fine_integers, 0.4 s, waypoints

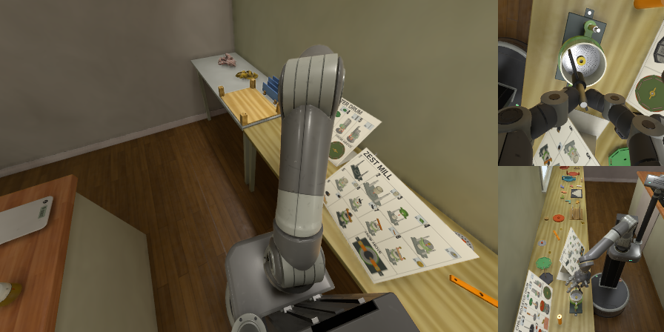R 571 -312 291, 3 -9 -100, 40 -91 10, 2, tips 0 -13 175, 30 95 177, 0 13 177, -30 95 176. Base. Head -16 52. Camera 13 136 826, 60 -17 -78, -28 -96 0
57105,-31195,29089,29804,6186,176,239,0,-1306,17495,3034,9451,17658,0,1263,17718,-3034,9476,17616,0,0,0,-2818,8997

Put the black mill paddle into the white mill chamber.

56358,-31352,26251,30384,-307,-203,0,0,1094,16295,3034,9442,17665,0,-2837,15118,-3034,9548,17626,-1,0,4,-2804,8991
